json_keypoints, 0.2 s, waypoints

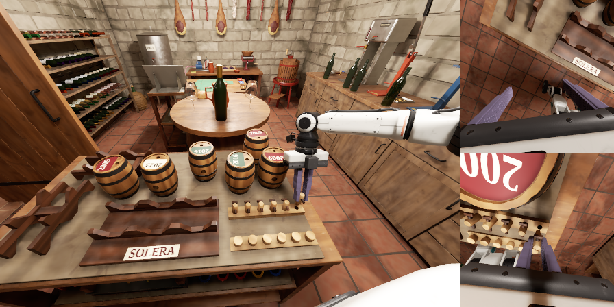R 378 -370 100, -38 10 -92, -23 -97 -2, 19. L 320 390 270, 0 0 -100, 34 -94 0, 128. Base. Head -19 39. Camera 151 -28 559, 74 -25 -63, -33 -94 0
{"right": {"points": [423.2, -382.2, 210.4, 382.3, -350.5, 100.3, 373.2, -388.9, 99.7]}, "left": {"points": [320.4, 389.5, 390.2, 345.6, 320.1, 270.1, 294.7, 459.1, 270.3]}, "base": [0.0, 0.0, 0.000], "head": [-0.333, 0.678]}

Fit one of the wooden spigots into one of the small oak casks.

{"right": {"points": [423.1, -364.1, 262.9, 383.5, -343.5, 151.1, 383.3, -363.4, 149.3]}, "left": {"points": [320.1, 389.7, 390.2, 345.3, 320.3, 270.1, 294.4, 459.3, 270.3]}}
